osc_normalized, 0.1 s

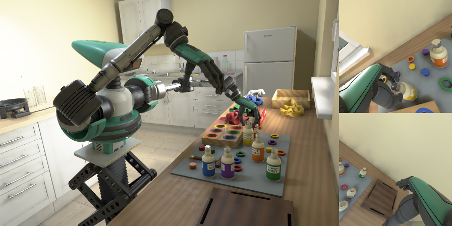R 534 -141 380, -1 0 -100, 100 0 -1, 96, tips 15 -12 123, 21 106 124, 4 106 125, -13 107 122, -28 104 102. L 586 328 120, 1 -1 -100, -98 -18 0, 30, tips 15 -24 124, 24 -70 125, 7 -70 125, -10 -41 66, -22 -40 60. Base. Camera 789 -793 509, -48 84 -27, 88 47 -8

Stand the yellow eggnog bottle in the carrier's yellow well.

[0.000, 0.000, 0.000, 0.000, 0.000, 0.000, -1.00, 0.000, 0.000, 0.000, 0.000, 0.000, 0.000, 0.000, 0.000, 0.000, 0.000, 0.000, 0.000, 0.000, 0.000, 0.000, 0.003, 0.000, 0.001, 0.000, 0.000, 0.000, 0.55, 0.000, -0.016, 0.000, 0.000, 0.013, 0.000, 0.000, 0.016, 0.000, 0.000, 0.000, 0.000, 0.000, 0.000, 0.000, 0.000, 0.000, 0.000]
